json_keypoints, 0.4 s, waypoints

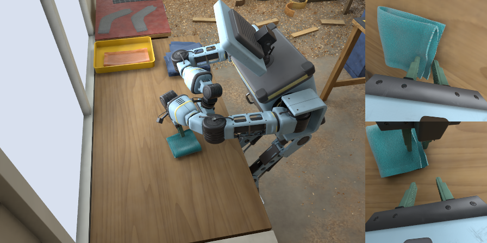R 375 -37 64, 28 2 -96, 6 -100 -1, 47. L 475 -28 27, -20 30 -93, 5 -95 -32, 31. Base. Camera 741 886 1198, -19 -63 -75, -96 29 0
{"right": {"points": [342.0, -39.5, 179.7, 373.4, -3.3, 64.7, 377.4, -70.6, 64.3]}, "left": {"points": [498.6, -64.3, 139.2, 476.3, -52.0, 19.2, 473.5, -4.1, 35.3]}, "base": [0.0, 0.0, 0.000]}

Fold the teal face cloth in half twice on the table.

{"right": {"points": [341.5, -39.0, 179.9, 372.9, -3.1, 64.8, 376.9, -69.7, 64.5]}, "left": {"points": [497.2, -58.4, 141.3, 475.8, -39.9, 23.0, 473.6, -3.4, 35.5]}, "base": [0.1, -0.5, 0.000]}
